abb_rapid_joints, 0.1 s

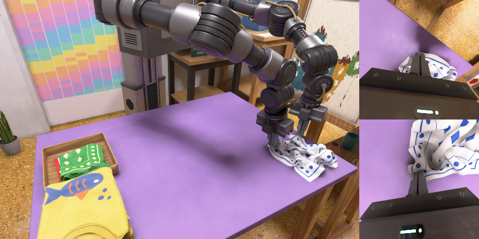R joints 86 1 -122 70 -45 8 -94, 579 -8 841, 5 22 -97, 97 -23 0, 1. L joints 83 0 -120 46 -63 15 49, 637 123 842, 1 0 -100, 100 -4 1, 2. Torso joints 791. Base. Camera 751 -720 1335, -56 65 -52, 76 65 0
T_ROB_R: MoveAbsJ [86.3,1.1,-122.1,69.5,-45.1,8.2,-93.6], vmax, fine, tool0;
T_ROB_R: g_MoveTo 1.4;
T_ROB_L: MoveAbsJ [83.4,0.2,-119.6,45.7,-63.3,14.8,48.6], vmax, fine, tool0;
T_ROB_L: g_MoveTo 1.9;
Set_torso [790.8];
Set_base [0.0,0.0,0.0];

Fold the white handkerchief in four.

T_ROB_R: MoveAbsJ [88.4,2.0,-121.5,71.8,-46.4,8.1,-92.8], vmax, fine, tool0;
T_ROB_R: g_MoveTo 0.0;
T_ROB_L: MoveAbsJ [85.2,1.5,-118.1,49.0,-64.4,13.6,49.7], vmax, fine, tool0;
T_ROB_L: g_MoveTo 0.0;
